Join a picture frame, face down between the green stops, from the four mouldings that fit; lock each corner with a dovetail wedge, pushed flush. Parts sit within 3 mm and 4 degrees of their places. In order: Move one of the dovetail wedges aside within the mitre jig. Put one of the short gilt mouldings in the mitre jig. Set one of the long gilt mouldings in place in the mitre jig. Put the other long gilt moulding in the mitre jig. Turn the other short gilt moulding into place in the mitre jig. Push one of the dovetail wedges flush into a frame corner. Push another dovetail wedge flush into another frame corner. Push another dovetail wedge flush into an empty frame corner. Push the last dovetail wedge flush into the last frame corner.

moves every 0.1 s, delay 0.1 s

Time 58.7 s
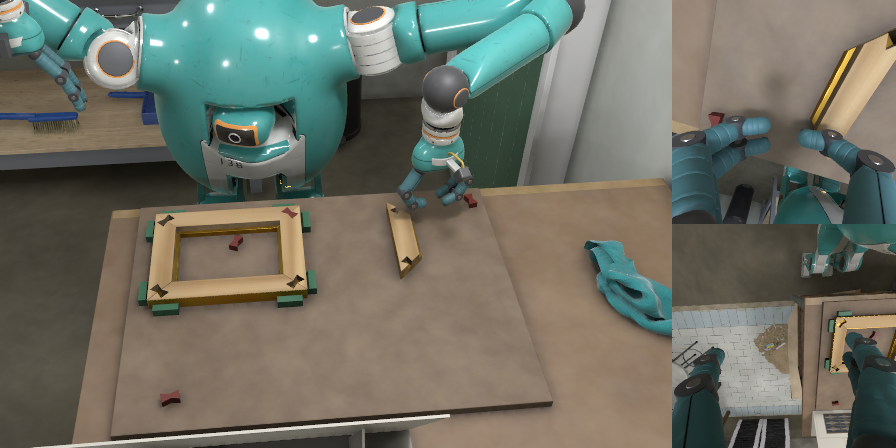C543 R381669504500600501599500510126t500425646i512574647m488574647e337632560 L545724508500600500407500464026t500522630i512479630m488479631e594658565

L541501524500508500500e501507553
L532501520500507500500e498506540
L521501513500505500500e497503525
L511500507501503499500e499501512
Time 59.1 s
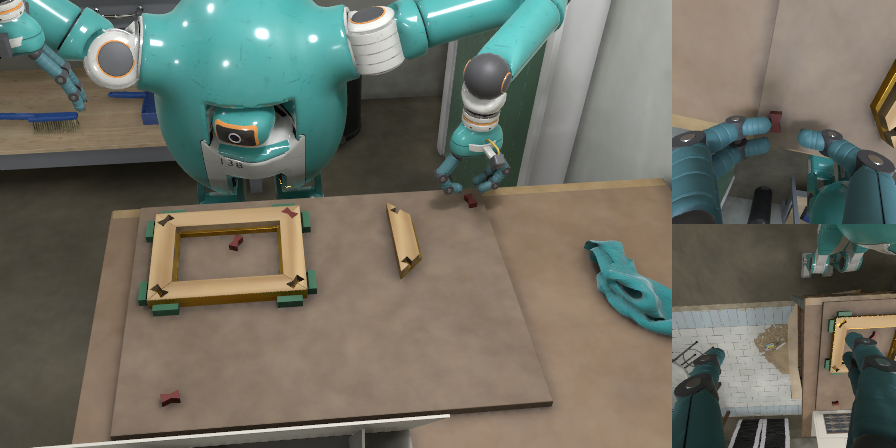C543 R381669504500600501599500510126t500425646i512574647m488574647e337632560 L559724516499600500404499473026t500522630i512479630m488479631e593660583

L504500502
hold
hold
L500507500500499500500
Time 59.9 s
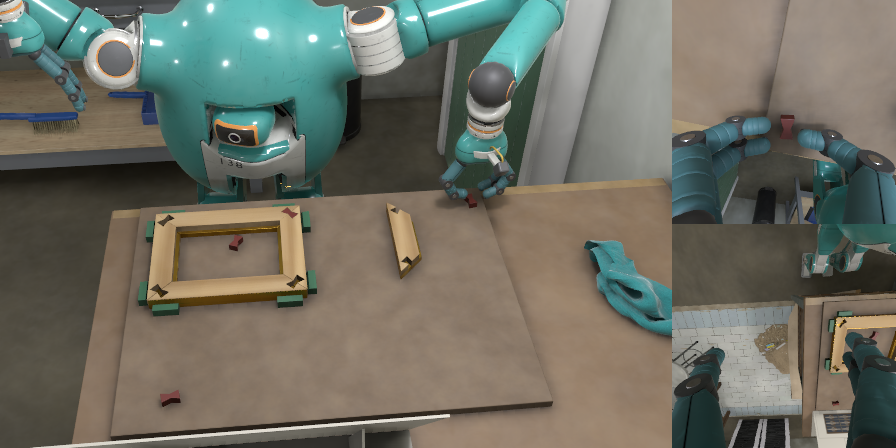C543 R381669504500600501599500510126t500425646i512574647m488574647e337632560 L560730517500600501404500473025t500521630i512480631m488480631e593660583

Lt500495500m500505500
L500501500t500497500i500505500m500506500
Lt500497500i500505500m500505500
Li500505500m500506500
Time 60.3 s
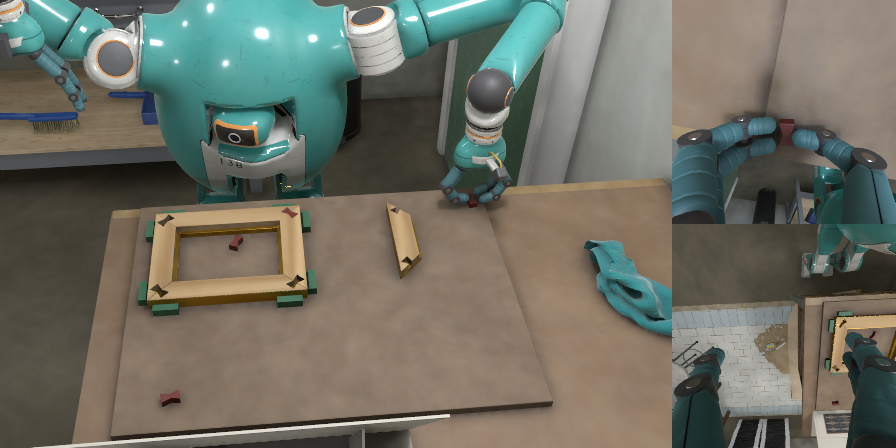C543 R381669504500600501599500510126t500425646i512574647m488574647e337632560 L560732517500600501404500473013t500516630i512486631m488486631e594660582

Lt500497500i500505500m500506500
Lt500496500i500505500m500506500
Lt500499500i500505500m500506500
Lt500499498i500501499m500501498
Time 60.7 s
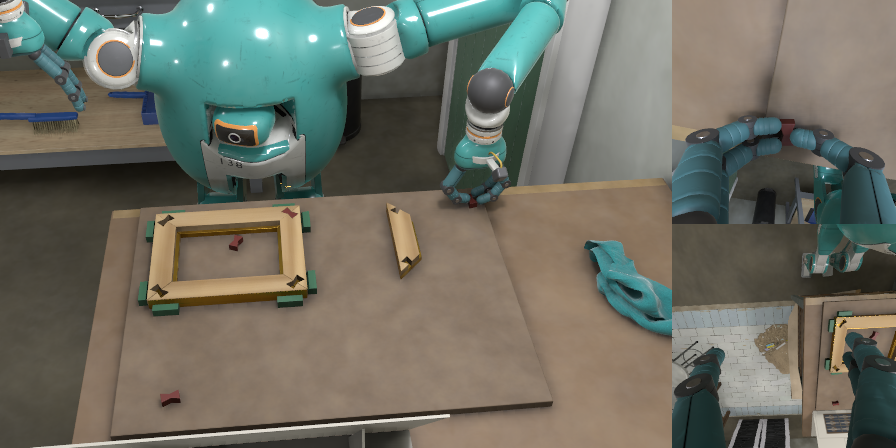C543 R381669504500600501599500510126t500425646i512574647m488574647e337632560 L560731517500600500404500473008t500515631i512490631m488491632e593660582

Lt500496496i500502498m500503497
L500499500t500493494i500503497m500503496
L500492500
L498483499499499500500t500492496i500506498m500505498
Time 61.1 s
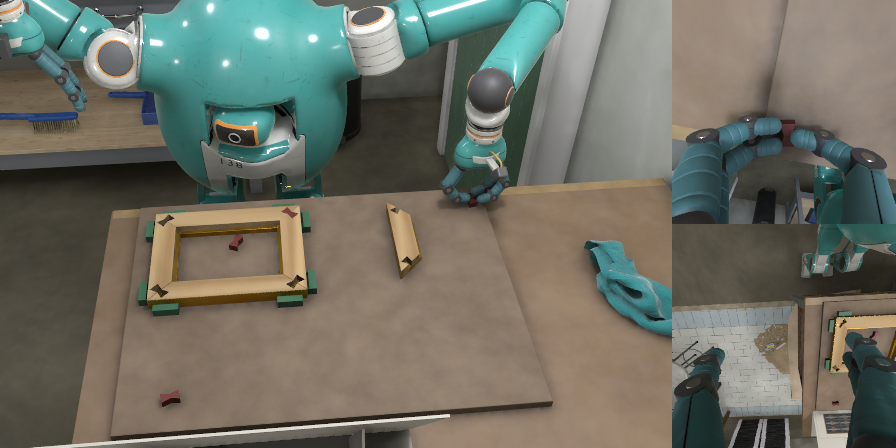C543 R381669504500600501599500510126t500425646i512574647m488574647e337632560 L560730517500600501404500473008t500515629i512489630m488491630e593660583

L489475493499492500500
L479473486500483500500i500506497
L467483477500474500500m500506497
L458496471500467500500
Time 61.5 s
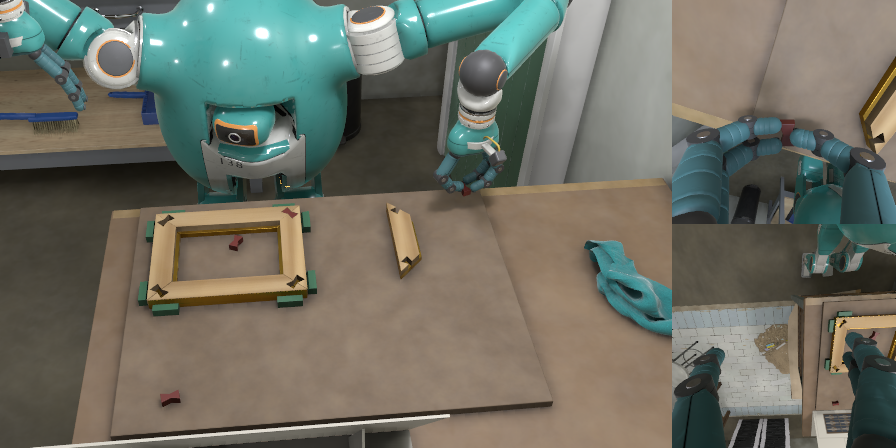C543 R381669504500600501599500510126t500425646i512574647m488574647e337632560 L552721511500600499412500452007t500515630i512489631m488491631e594659573

L454502469500464500500
L454502468500463500500
L454502468499463500500e482493438
L454502469499463501500
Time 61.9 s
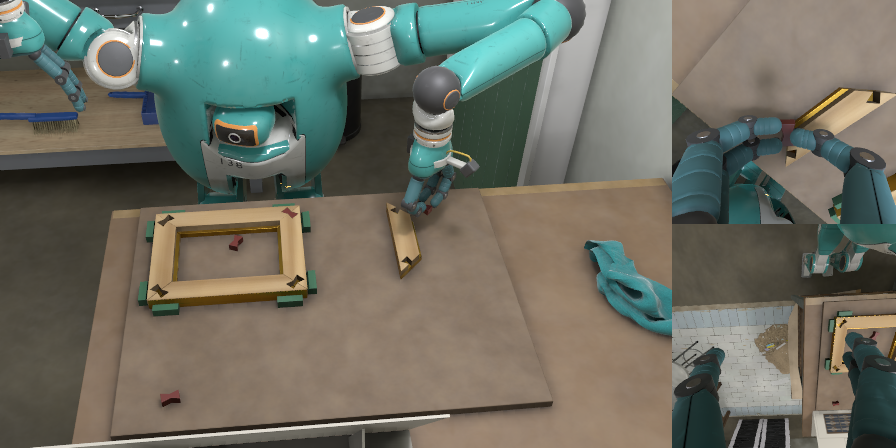C543 R381669504499600501599500510126t500425646i512574647m488574647e337632560 L532722497501600500449500414007t500515630i512489631m488491631e589657545

L454502469499462501500
L454503469499462501500
L454502469499463500500
L454502469499463500500e461494456
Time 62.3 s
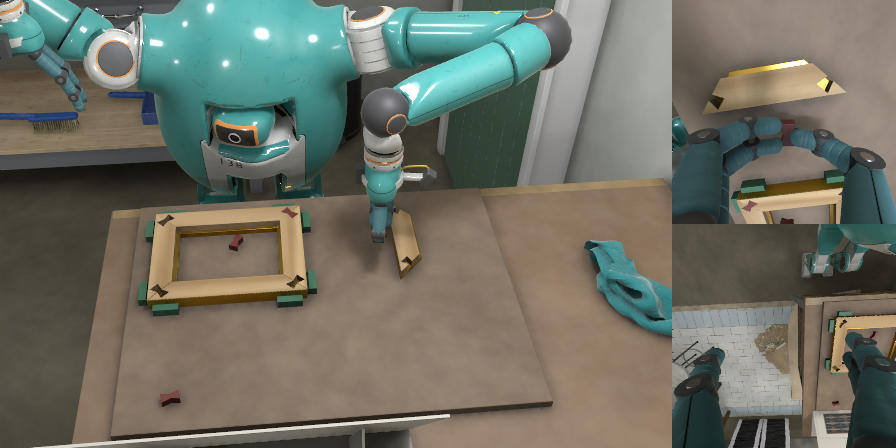C543 R381669504499600501599500510126t500425646i512574647m488574647e337632560 L512723484501600499502499400007t500515630i512489631m488491631e576655522

L454502469499463501500
L454502470499463501500
L455502470499464501500
L458502472499466501500
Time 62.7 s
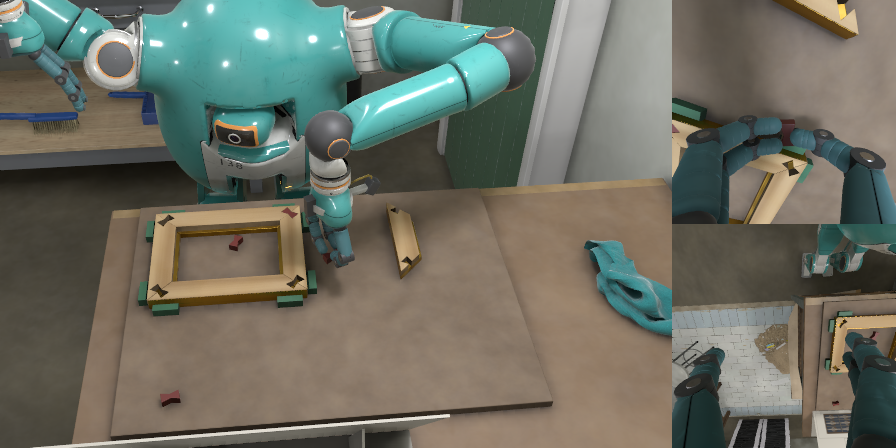C543 R381669504499600501599500510126t500425646i512574647m488574647e337632560 L492724471501600499554499416007t500515630i512489631m488491631e557654505

L468502479499474500500
L480501486499483500500
L491500493499492501500
hold
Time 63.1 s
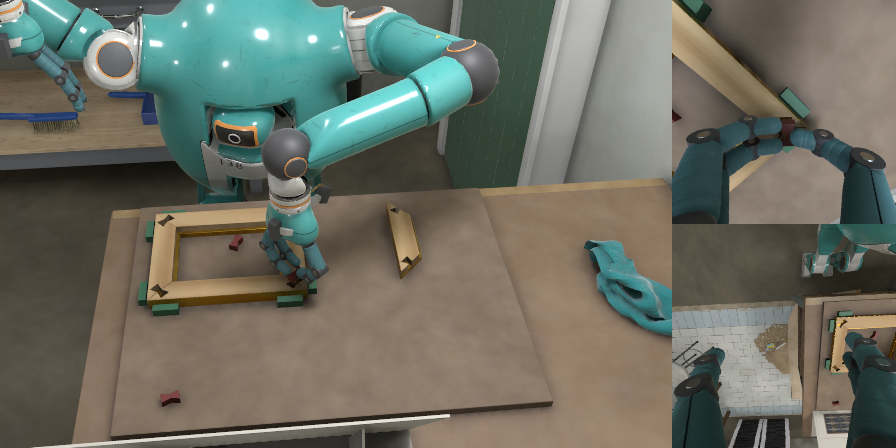C543 R381669504500600501599500510126t500425646i512574647m488574647e337632560 L482724464501600499575498434007t500515630i512489631m488491631e547654500

L500500500
hold
hold
L500502500
L500503500501501500500
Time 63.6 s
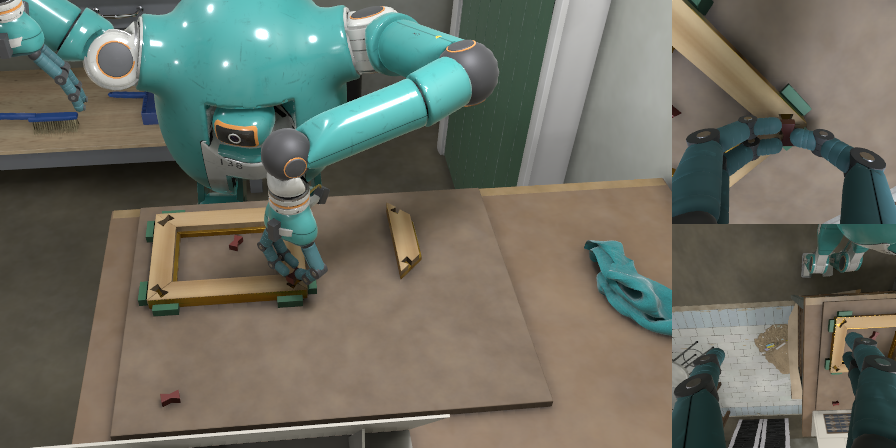C543 R381669504500600501599500510126t500425646i512574647m488574647e337632560 L482724464501600498575498434007t500515630i512489631m488491631e547654500

L500504500502501501500
L500504500502501501500
L501504500
L500503500501501500500
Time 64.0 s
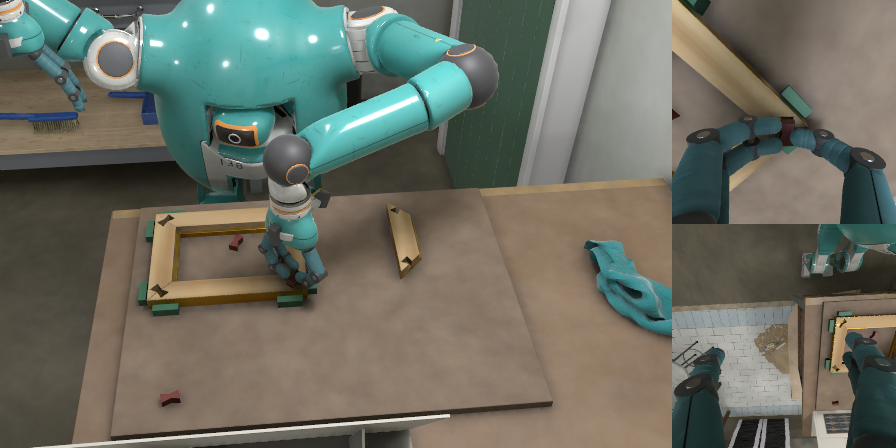C543 R381669504500600501599500510126t500425646i512574647m488574647e337632560 L482726464500600501574501433007t500515630i512489631m488491631e547656499

L500503500
L500504500
L500505501
L500500500
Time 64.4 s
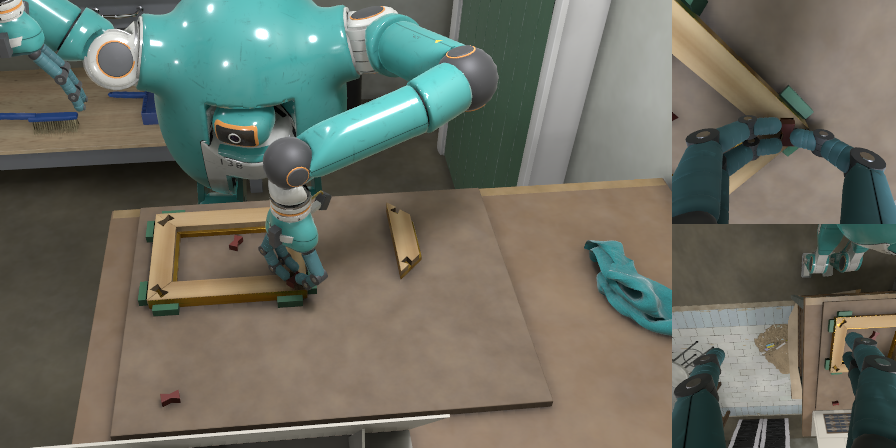C543 R381669504500600501599500510126t500425646i512574647m488574647e337632560 L482727464500600501573501432008t500515630i512489631m488491631e547656499

hold
L500500500
hold
hold
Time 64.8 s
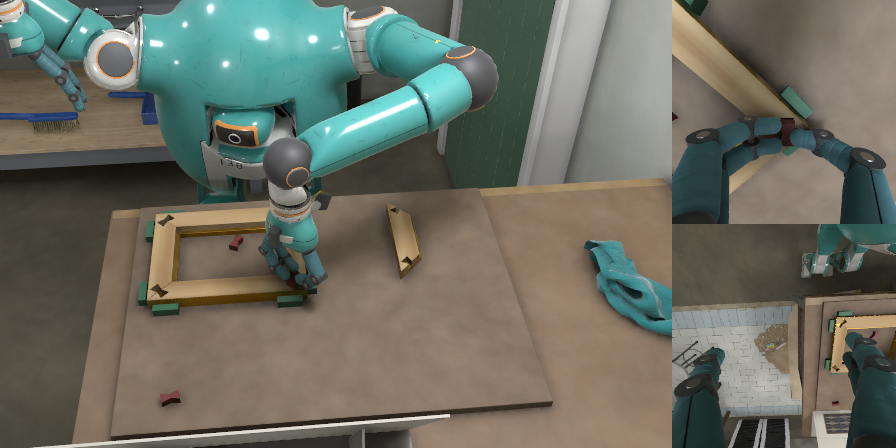C543 R381669504500600501599500510126t500425646i512574647m488574647e337632560 L482727464500600501573501432008t500515630i512489631m488491631e547656499

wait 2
L501499500
L501498501500500501500
L500499501500500502500
L500501501
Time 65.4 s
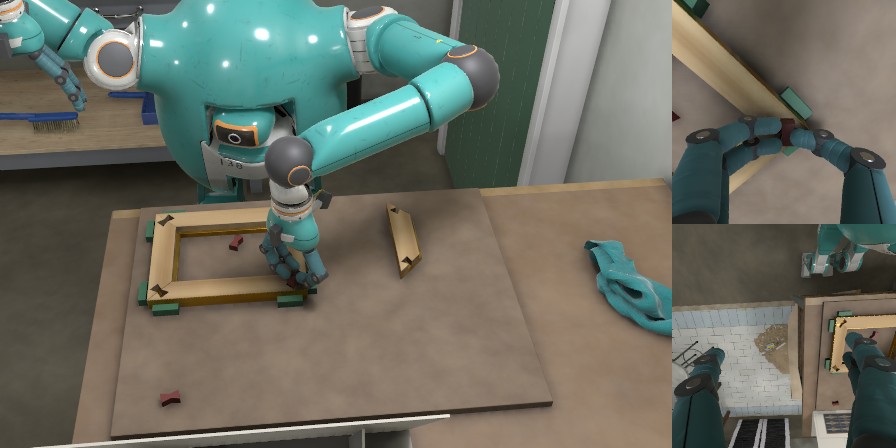C543 R381669504500600501599500510126t500425646i512574647m488574647e337632560 L482726464499600501573502432008t500515630i512489631m488491631e548656500

L500503500
L500503500
L500504500
L501504500
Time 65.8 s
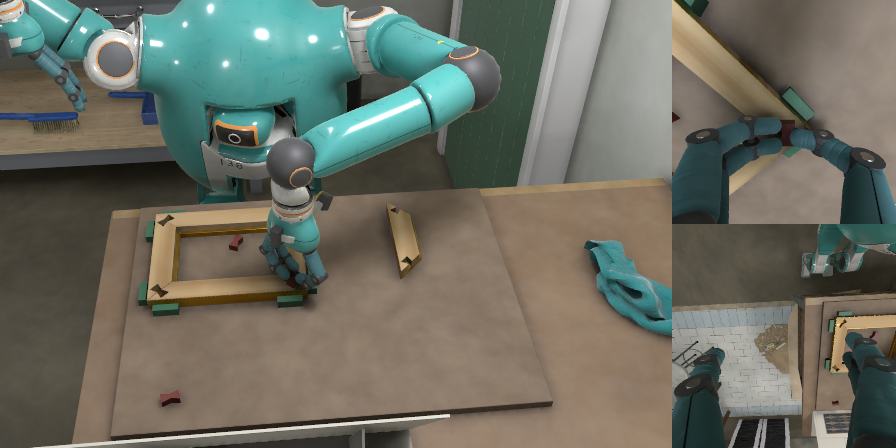C543 R381669504500600501599500510126t500425646i512574647m488574647e337632560 L482727464498600501573502432008t500515630i512489631m488491631e548657500

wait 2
Lm500505498
Lt500496498i500503499m500502499
Lt500501500i500499500m500499500
Lt500502500i500498500m500498500
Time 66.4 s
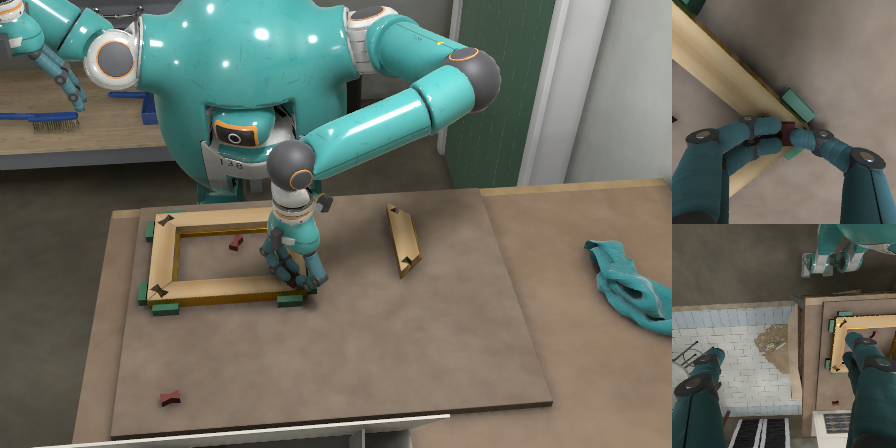C543 R381669504500600501599500510126t500425646i512574647m488574647e337632560 L482728464498600501573502432008t500515630i512489631m488491631e548657499

Lt500504500i500497500m500497500
Lt500503500i500496500m500494500
Lt500501500
hold
